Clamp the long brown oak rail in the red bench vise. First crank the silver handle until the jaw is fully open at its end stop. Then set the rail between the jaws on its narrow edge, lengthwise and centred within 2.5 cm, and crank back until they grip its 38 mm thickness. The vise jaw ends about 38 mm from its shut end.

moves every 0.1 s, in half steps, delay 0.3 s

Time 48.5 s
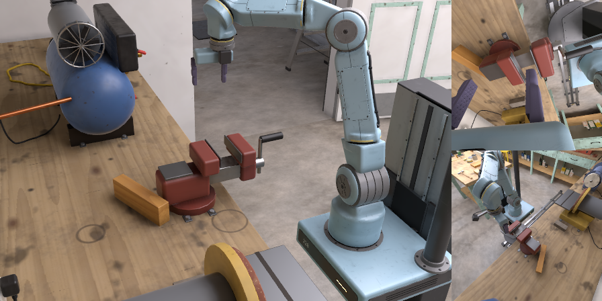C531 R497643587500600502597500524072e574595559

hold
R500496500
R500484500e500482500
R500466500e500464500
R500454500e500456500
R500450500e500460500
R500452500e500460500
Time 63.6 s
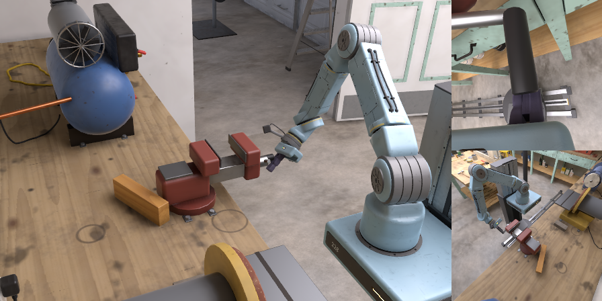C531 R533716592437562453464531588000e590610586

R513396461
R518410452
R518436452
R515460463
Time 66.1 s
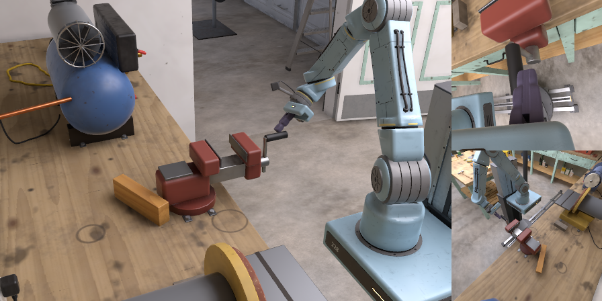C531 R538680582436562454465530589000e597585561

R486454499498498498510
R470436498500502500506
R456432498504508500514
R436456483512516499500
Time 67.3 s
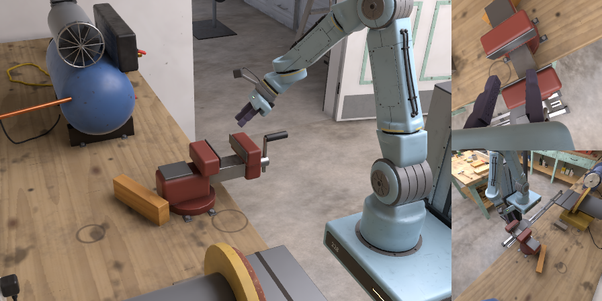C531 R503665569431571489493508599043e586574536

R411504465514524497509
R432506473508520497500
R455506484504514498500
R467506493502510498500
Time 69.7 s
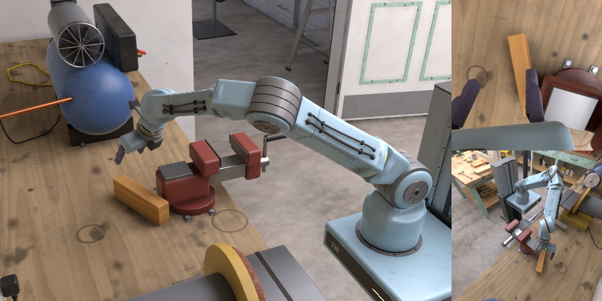C531 R439679551462585535568500573066e522613485

R500512500496500494500
R500524500489500489497
R500534502485500483500
R502540502480500478500
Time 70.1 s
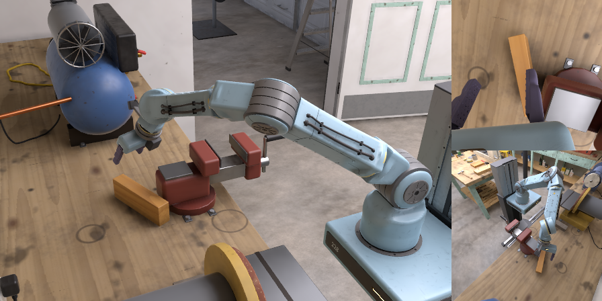C531 R439680550463587534568500573066e521613486

R502544500478500476500
R500546500478500476500
R502546500476500476500
R502546502478500478495
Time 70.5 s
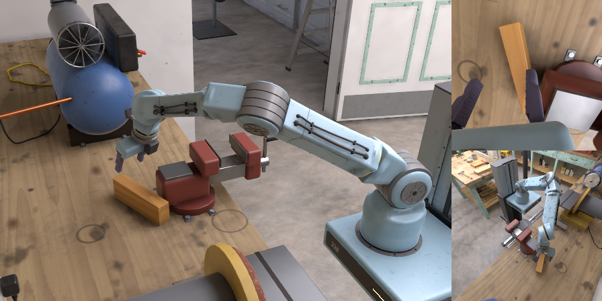C531 R439688551477595522568500573063e516619495

R504544500482500481500
R504546498487500485494
R504546496491500491500
R504546494496500498497
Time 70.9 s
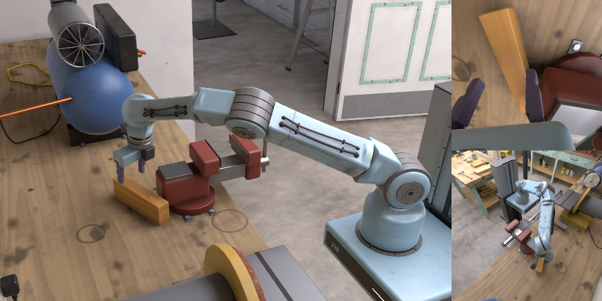C531 R440699551494600506568500573058e511628506

R503542492
R502534494500500500490
R500520496
R498508496
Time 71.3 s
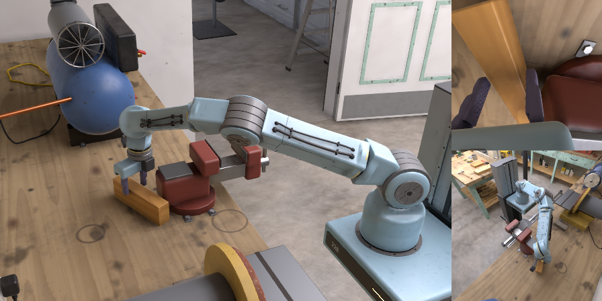C531 R440708549497600502568500573052e509633507

R498500498500500500460
R498500498500500500460
R500500500500500500462
hold
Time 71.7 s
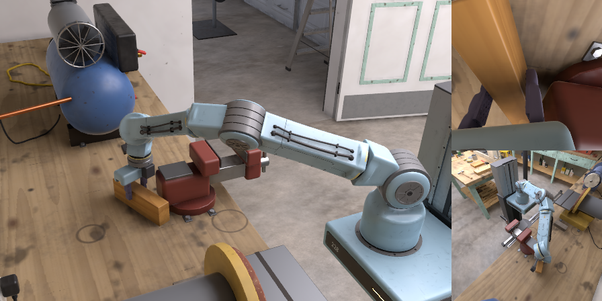C531 R440711548498600502568500573038e508635507

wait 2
R500478494
R501454488
R507430483500502500500
R513418485500506500500
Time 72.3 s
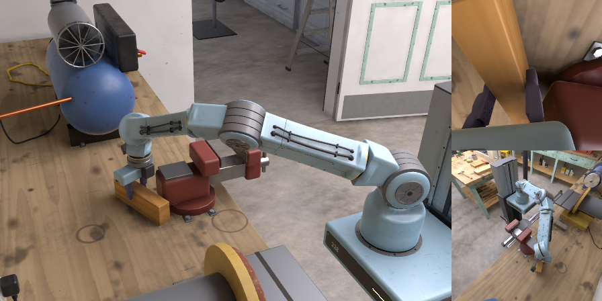C531 R440711548498600502568500573038e508634507

R517404487500510500500
R523398488500510500500
R529396490500512500500
R538398493500514500500
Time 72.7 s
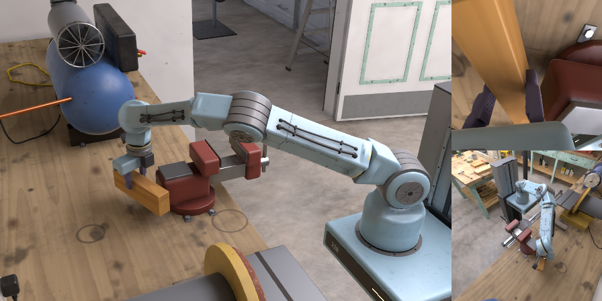C531 R442695545498600503571500571038e513624504

R553412506498514500500
R570428516498516500500e554428494
R587450529500516498500e556432493
R593474537500516498500e552442494
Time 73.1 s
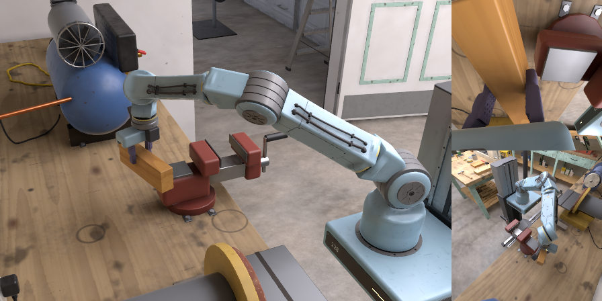C531 R449674543497600503577500564038e521610500

R594492543500516500500
R594500547500514500500
R598502546498514500500
R596502546498514500500
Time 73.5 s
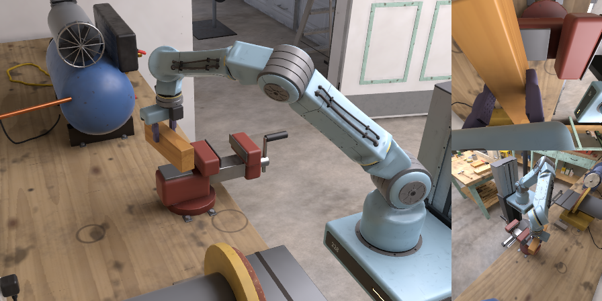C531 R467665550498600503584500554038e533596499

R592500545500514500500
R588500543500514498500
R567500533500510500500
R544500523500506500500
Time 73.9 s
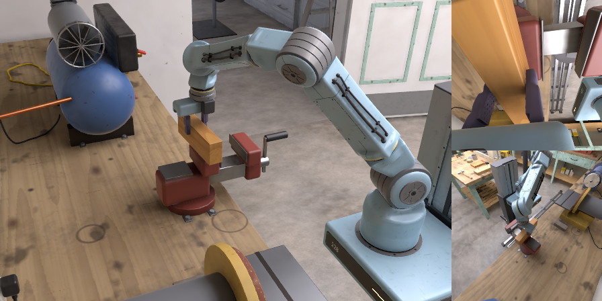C531 R488666560498600503589500545038e542589501

R523500510
hold
hold
hold
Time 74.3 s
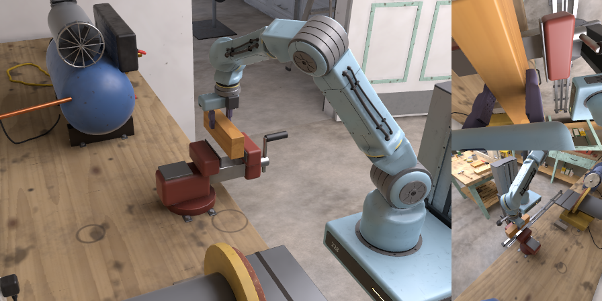C531 R502666567499600503592500539038e546586502

R500516500
R502536500498502500500
R502548500
R502548500
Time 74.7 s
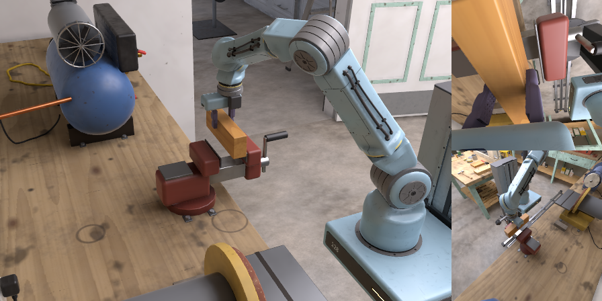C531 R502666567499600503592500539038e545586502

R502546500
R500542500500500502500
R500532500
R500518500
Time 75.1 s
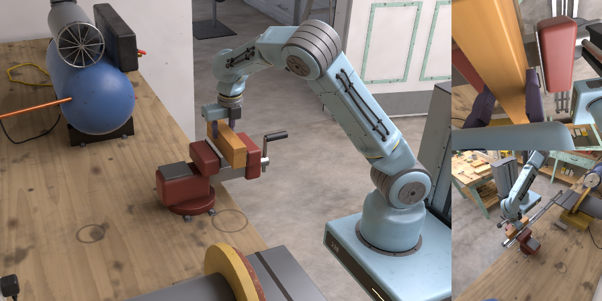C531 R502677567499600503593500538038e540590503

R500512500
R500512500
hold
hold
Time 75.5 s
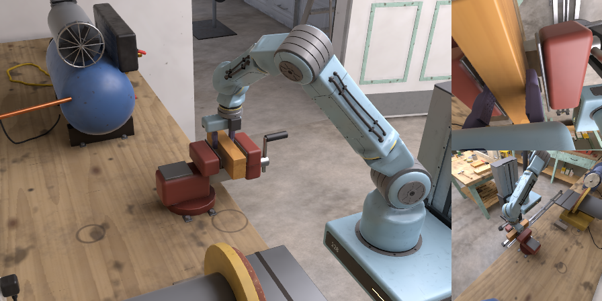C531 R502684567498600503593500538038e538592504

R500498500
hold
hold
hold
R500500500500500500510
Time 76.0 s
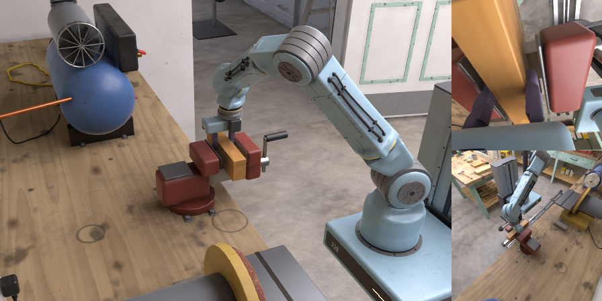C531 R502684567499600503593500538038e538592504

R500500500500500500506
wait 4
R500494500
R502476500
R506456502
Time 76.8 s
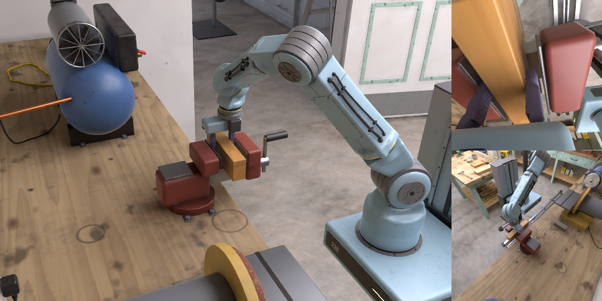C531 R502684567498600503593500538044e538592504

R510442503
R516438505498496500497
R524446502492488501500
R530460500486480501494
